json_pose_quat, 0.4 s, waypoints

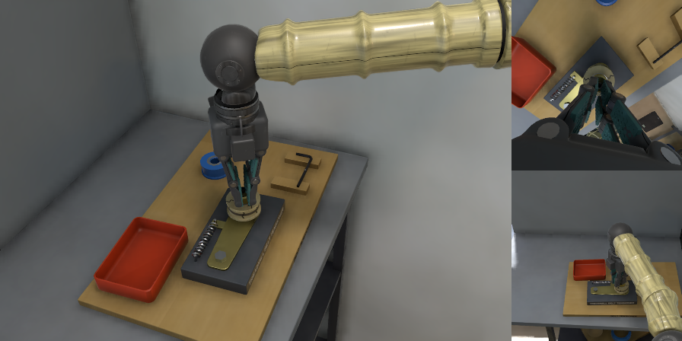R 752 217 113, 1 0 -100, -7 -100 0, 8. Camera 142 322 660, 75 -16 -64, -24 -97 -5
{"arm": {"position": [0.752, 0.217, 0.113], "rotation": [0.002, -0.999, 0.036, -0.002], "gripper": 0.008}}

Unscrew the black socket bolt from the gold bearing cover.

{"arm": {"position": [0.752, 0.216, 0.112], "rotation": [0.000, -1.000, -0.004, 0.001], "gripper": 0.019}}
